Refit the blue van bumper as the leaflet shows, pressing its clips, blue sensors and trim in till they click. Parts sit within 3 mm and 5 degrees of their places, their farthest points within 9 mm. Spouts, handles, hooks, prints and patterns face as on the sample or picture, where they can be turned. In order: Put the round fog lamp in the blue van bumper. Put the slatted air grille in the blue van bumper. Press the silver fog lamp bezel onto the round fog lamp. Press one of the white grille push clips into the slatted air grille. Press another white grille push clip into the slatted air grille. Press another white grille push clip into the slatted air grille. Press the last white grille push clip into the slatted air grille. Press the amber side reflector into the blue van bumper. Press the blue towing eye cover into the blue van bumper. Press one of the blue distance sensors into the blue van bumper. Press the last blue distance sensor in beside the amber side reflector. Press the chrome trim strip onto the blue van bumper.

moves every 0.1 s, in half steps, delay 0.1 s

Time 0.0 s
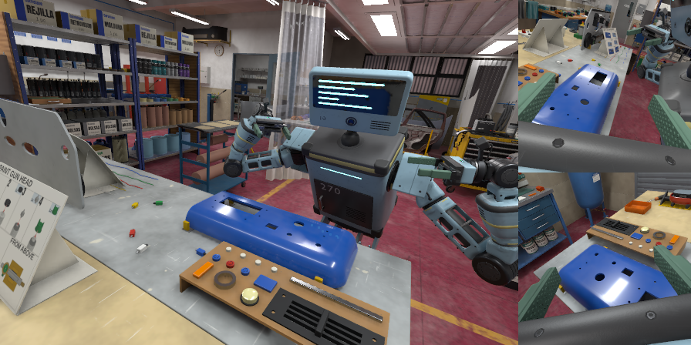C520 R520546495524530408404495474110e477598561 L619546434405506529529497596110e695616417

hold
R500496500e500494508 L500496500
R502486501e501480525 L502486501e504486501
R501472502e503466534 L501472502e505472504
R501460502499500502500e507454537 L501460502e507460506
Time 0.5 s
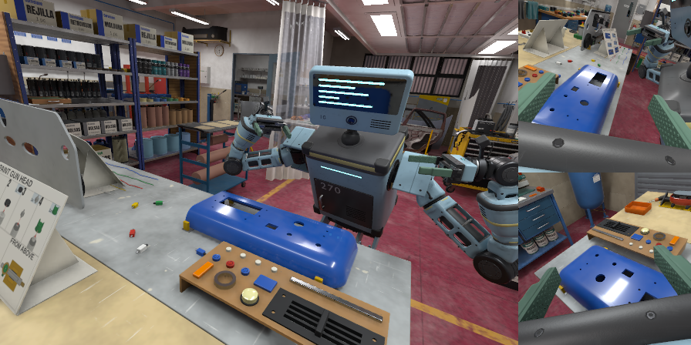C520 R521543495524530408404494474110e477596564 L619544434405506529529497596110e696614417

R501450502e507444535 L499452502498500501500e507450504
R502442501e504434532 L500444500e510442501
R502442501498500499500e505438528 L502444501e508442500
R501450502e508448523 L502452501e503452503
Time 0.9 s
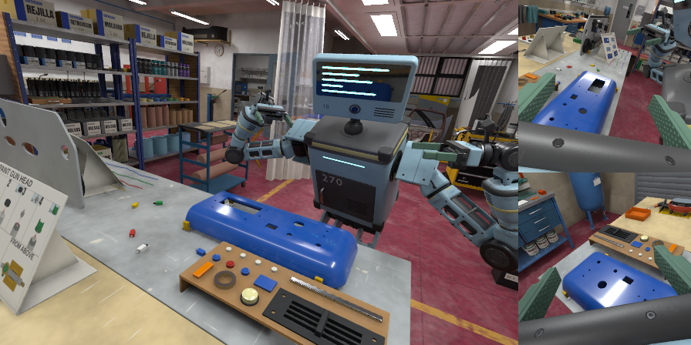C520 R521532495524530407404494473110e477583571 L619533435405506529529499596110e697603417

R499456502e510454517 L502456501e500458506
R500456500e510454515 L502456501e502458509
R502452501499500502500e510450517 L501454502e502454509
R501456502e512454518 L499456502499500502500e501458511
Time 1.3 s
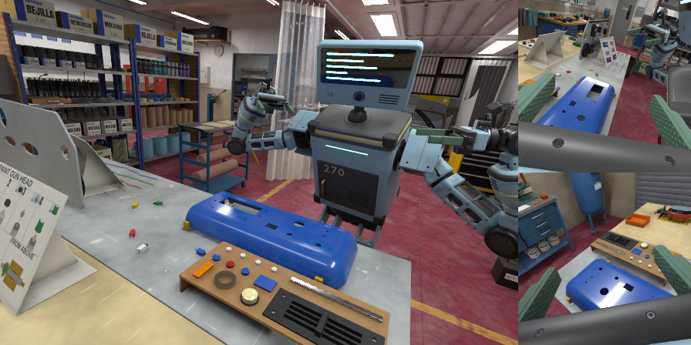C520 R521521495524529407404493473110e479572575 L620522435405506529529499596110e698593418

R499456502e514454518 L500456500e503458511
R500456500e514454518 L502458501e503456511
R500460500e516458519 L502462501e503458513
R500464500e517460521 L501464498e504460516
